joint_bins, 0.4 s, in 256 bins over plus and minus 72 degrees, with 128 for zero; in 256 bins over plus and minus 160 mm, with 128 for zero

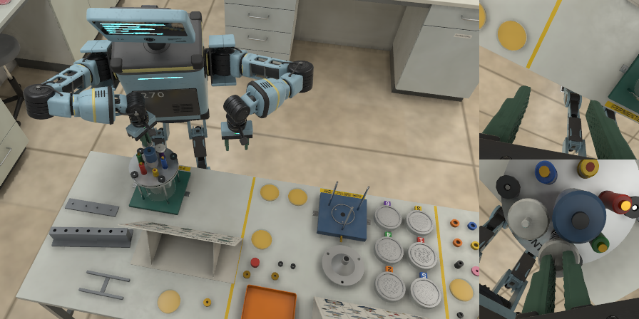R joints 126 27 -101 130 104 -78 49, 300 -74 290, 0 0 -100, 76 -65 0, 10. L joints 125 61 -96 120 -75 95 -120, 387 280 339, 0 0 -100, 1 -100 0, 60. Torso joints 487. Base. Camera 1319 226 1539, -59 4 -81, 7 100 0

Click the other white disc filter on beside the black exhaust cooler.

129 128 129 128 130 127 127 47 128 128 128 128 128 128 128 139 128 128 128 128
